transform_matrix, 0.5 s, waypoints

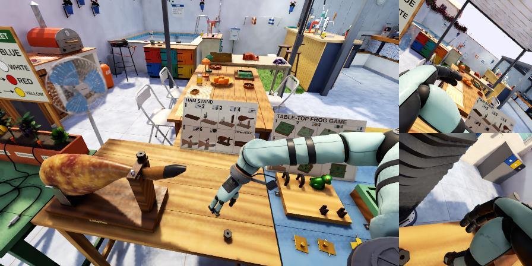R 336 -214 175, 0 0 -100, -17 99 0, 42, tips 13 12 104, 18 67 105, 4 67 106. L 571 306 457, -6 -100 -6, -100 7 -6, 81, tips 12 18 99, 18 -97 100, 4 -98 101. Base. Head -21 34. Camera 101 -31 677, 75 -30 -59, -36 -93 2
right matrix: -0.986 -0.165 -0.002 0.336 -0.165 0.986 0.002 -0.214 0.001 0.003 -1.000 0.175; gripper: 0.042; thumb: 0.013 0.012 0.104; index: 0.018 0.067 0.105; middle: 0.004 0.067 0.106
left matrix: -0.062 -0.996 -0.065 0.571 -0.058 0.069 -0.996 0.306 0.996 -0.058 -0.062 0.457; gripper: 0.081; thumb: 0.012 0.018 0.099; index: 0.018 -0.097 0.100; middle: 0.004 -0.098 0.101
base: 0.000 0.000 0.000
head: -0.367 0.592

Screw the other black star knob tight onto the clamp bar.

right matrix: -0.919 -0.395 -0.005 0.311 -0.395 0.919 0.000 -0.237 0.004 0.002 -1.000 0.057; middle: 0.004 0.067 0.105
left matrix: -0.063 -0.996 -0.065 0.570 -0.057 0.069 -0.996 0.306 0.996 -0.060 -0.061 0.458; index: 0.018 -0.098 0.099; middle: 0.003 -0.098 0.101
head: -0.368 0.594
